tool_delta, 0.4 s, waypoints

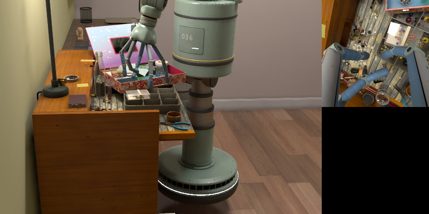R -93 498 1509, -26 96 -9, 88 20 -43, 182, tips 0 -30 192, 29 -9 192, 77 106 174, -77 106 174, 17 6 163. Camera 641, 1 38 93, 100 -2 0

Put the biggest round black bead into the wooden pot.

R530564541494516494500t500500500i500500500m504505497r496507495l512504488
